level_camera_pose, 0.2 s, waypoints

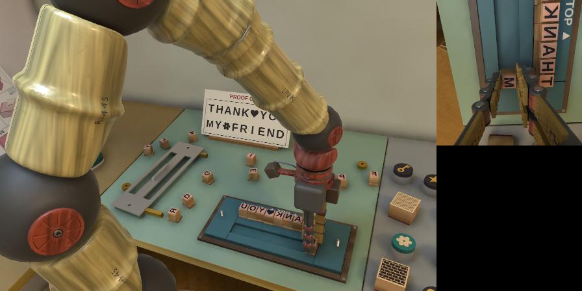R 123 630 527, -1 100 0, 42 0 91, 21. Base. Camera 675, -7 57 82, 99 11 0
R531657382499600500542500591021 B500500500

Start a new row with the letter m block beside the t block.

R531658382500600499542500591033
